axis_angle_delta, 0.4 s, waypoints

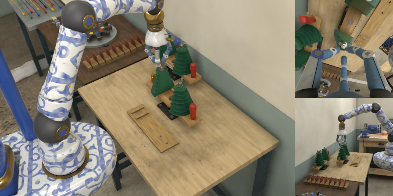R 468 298 210, 1 0 -100, -97 -25 -1, 22, tips 0 -19 146, 16 10 147, -16 9 146. Base. Camera 257 -822 1040, 10 74 -67, 97 -21 -10

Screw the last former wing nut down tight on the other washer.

position: 0.1 0.1 -2.0; rotation: -0.02 0.07 -1.00 3.5; index: 0.0 0.0 0.0; middle: 0.0 0.0 0.0
base: 0.0 0.0 0.0
